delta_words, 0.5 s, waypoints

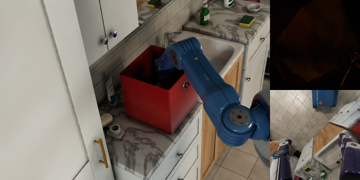R 580 743 1248, 0 100 0, -98 0 -18, 126, tips 0 -75 146, 12 74 147, -12 74 147. L 37 1120 1246, -1 100 0, 97 1 26, 126, tips 0 97 130, 12 -96 133, -12 -96 133. Camera 1126, -6 63 77, 99 10 0

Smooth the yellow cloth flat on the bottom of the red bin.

R away 1 L left 1 down 7 near 2 tipaway 0t500506494i500492494m500492494
